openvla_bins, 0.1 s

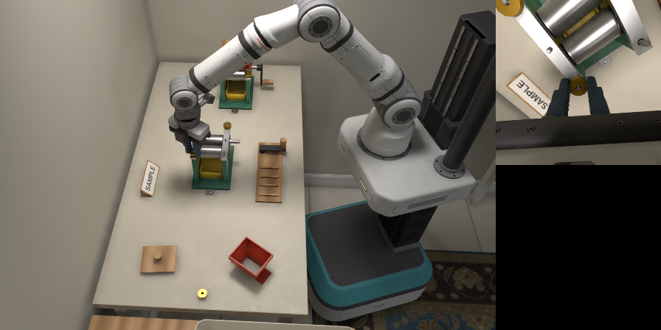R -159 -41 1326, 1 64 77, 83 42 -37, 22. Base. Camera 1142, -1 -63 -77

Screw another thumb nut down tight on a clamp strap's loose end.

128 128 128 128 150 156 86 128 128 128
